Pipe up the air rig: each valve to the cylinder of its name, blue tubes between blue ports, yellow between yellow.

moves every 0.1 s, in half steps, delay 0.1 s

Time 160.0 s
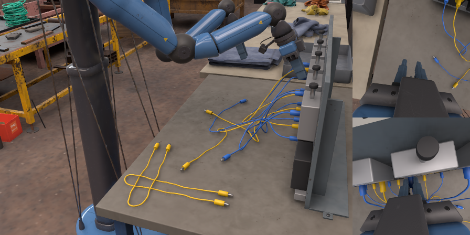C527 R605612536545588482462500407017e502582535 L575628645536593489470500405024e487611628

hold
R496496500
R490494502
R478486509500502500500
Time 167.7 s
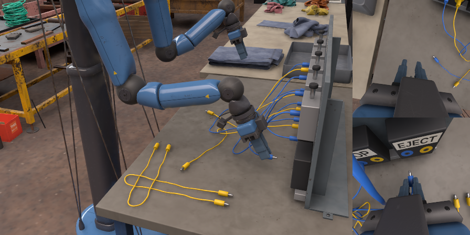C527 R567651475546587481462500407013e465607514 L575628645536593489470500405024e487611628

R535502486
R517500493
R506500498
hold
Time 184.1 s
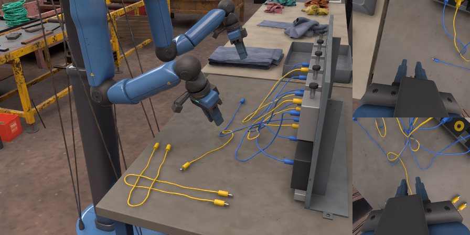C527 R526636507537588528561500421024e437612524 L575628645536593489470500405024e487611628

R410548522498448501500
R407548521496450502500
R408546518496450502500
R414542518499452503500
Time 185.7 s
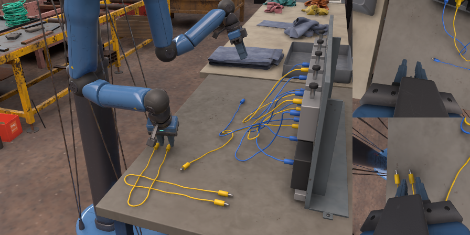C527 R487662517509588546598500481024e418610537 L575628645536593489470500405024e487611628

R501526508
R500518504
R501510502500500500476
hold
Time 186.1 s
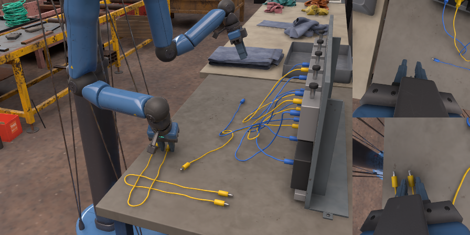C527 R487666518510588547598500481024e418609537 L575628645536593489470500405024e487611628

R500500500
hold
hold
hold
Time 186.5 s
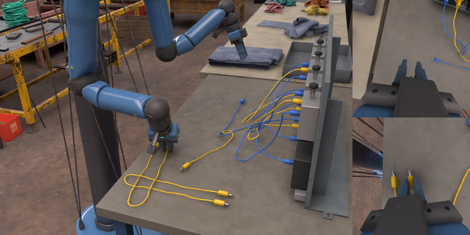C527 R488667518510588547598500481014e418609537 L575628645536593489470500405024e487611628

hold
R499492498
R500482496500502500500
R508472493500508500500
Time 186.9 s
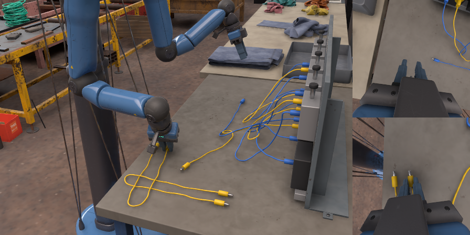C527 R488665518510588547598500481014e418609537 L575628645536593489470500405024e487611628

R519464492500516500500
R538462493502530499500
R555464492502542499500
R564468493502552499500
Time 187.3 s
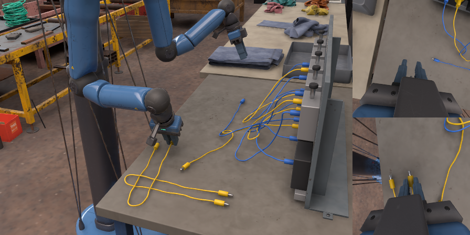C527 R494658516518588545593500463014e418610537 L575628645536593489470500405024e487611628

R571470495502556499500
R573470494500558500500
R571472493500558500500
R571472493501558497500
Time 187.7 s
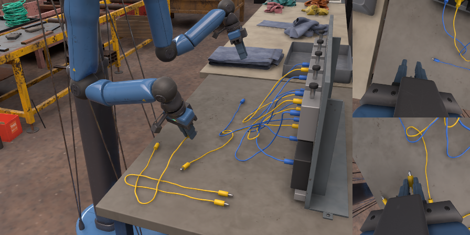C527 R510651514535588533569500428014e420610533 L575628645536593489470500405024e487611628

R571472493501558497500
R571472493502560499500
R570470491502560499500
R568470492499558498500
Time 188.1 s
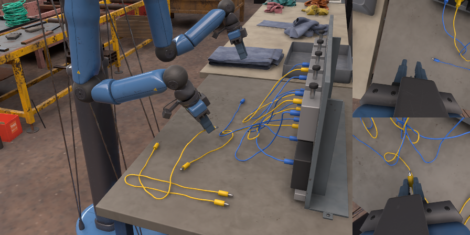C527 R525645513547587515530500405014e423611529 L575628645536593489470500405024e487611628

R567472490499558498500
R567474490502558499500
R565476491502556499500
R565492489500548500500
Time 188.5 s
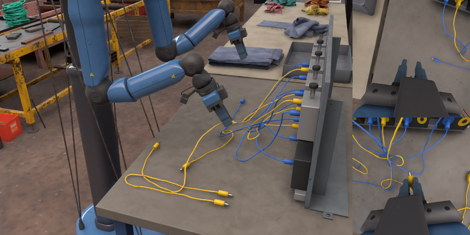C527 R541639511549587493486500401014e434612525 L575628645536593489470500405024e487611628

R563512485500538500500
R563530481500522500500
R566542475499510498500
R570540469
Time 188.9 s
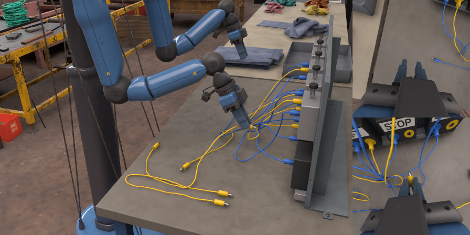C527 R555643507546587482463500407014e449611523 L575628645536593489470500405024e487611628

R574530470
R576520469
R573516466
R558512468
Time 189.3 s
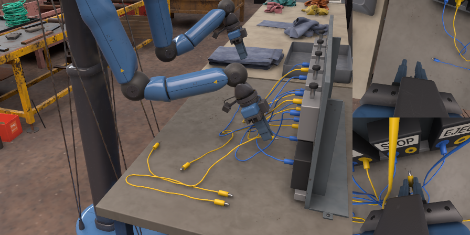C527 R574650499546587481462500407014e468606520 L575628645536593489470500405024e487611628

R541510468
R522508476
R508504484
R501502491
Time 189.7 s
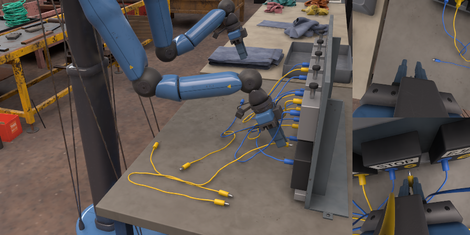C527 R580652494547586481462500407014e474603518 L575628645536593489470500405024e487611628

hold
hold
hold
R506500498502502504500
R509498496502502506500
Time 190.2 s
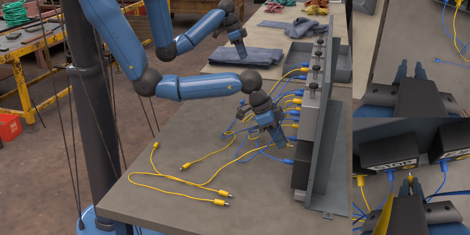C527 R580652493547586481462500407014e474603518 L575628645536593489470500405024e487611628

R510498494
R510500494
R511500495
R511498495
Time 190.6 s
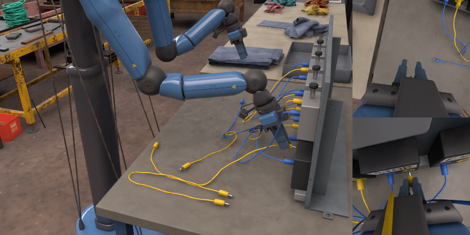C527 R582652492544588481462500408014e477601517 L575628645536593489470500405024e487611628

R515498494
R519498492
R520498492
R524498490
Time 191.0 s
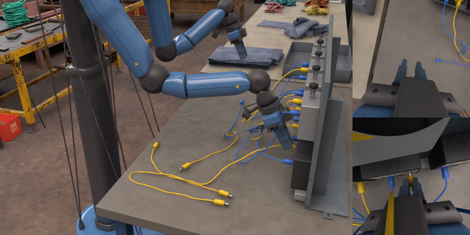C527 R584652491544588482462500408014e480600516 L574628645536593489470500405024e487611628

R529500486
R531500485
R529500486
R527500487
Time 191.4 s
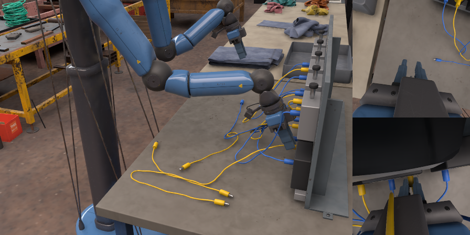C527 R586652491542589482462500408014e483598515 L574628645537592489470500405024e487611628

R520498490
R510498494
R504498498
R500498500
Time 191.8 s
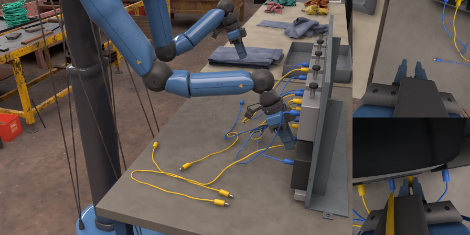C527 R586652491543589482462500408014e482599516 L575628645536593489470500405024e487611628

R500498500
hold
hold
hold
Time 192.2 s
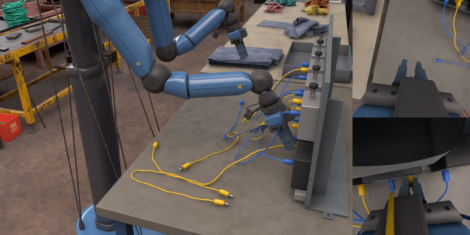C527 R586652491544588482462500408014e481599516 L575628645536593489470500405024e487611628

R500498500500500500511
hold
hold
R498500501
